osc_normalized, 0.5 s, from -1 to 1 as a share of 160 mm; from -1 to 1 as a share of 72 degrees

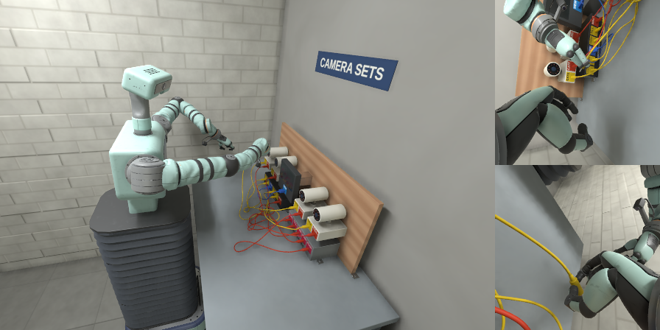R 495 195 144, 26 41 -87, -85 52 0, 2, tips 15 28 90, 16 48 92, 5 38 52. L 408 305 193, 20 44 -88, -91 42 0, 11, tips 14 -23 90, 14 -57 91, 6 -36 62. Base. Camera 175 -907 779, 25 84 -48, 96 -26 5

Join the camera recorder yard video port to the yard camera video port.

[0.192, -0.294, -0.010, -0.025, 0.022, -0.356, 1.00, 0.000, 0.000, 0.000, 0.002, -0.006, -0.006, 0.000, 0.000, 0.000, 0.001, -0.001, 0.000, 0.000, 0.000, 0.000, 0.71, 0.000, 0.000, 0.000, 0.000, 0.000, 0.000, 0.000, 0.000, 0.000, 0.000, 0.000, 0.000]
